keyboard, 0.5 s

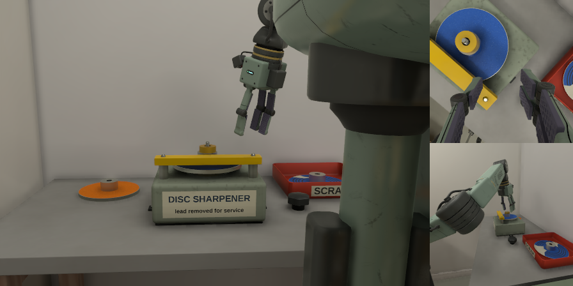R 79 110 831, -19 96 20, 71 0 70, 55. Camera 304, 0 18 98, 100 0 0

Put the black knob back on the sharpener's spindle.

> d90 f69 w3 k6 q18 l9 z11
